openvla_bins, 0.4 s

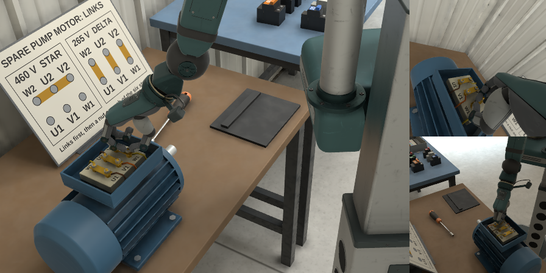R -151 30 1017, -4 81 59, -99 -9 5, 0, tips 18 35 106, 19 56 108, 7 44 72. Base. Camera 868, -6 -77 -64

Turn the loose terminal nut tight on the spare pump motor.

128 128 128 128 128 128 10 127 123 130 128 135 130 128 128 128 128 128 128
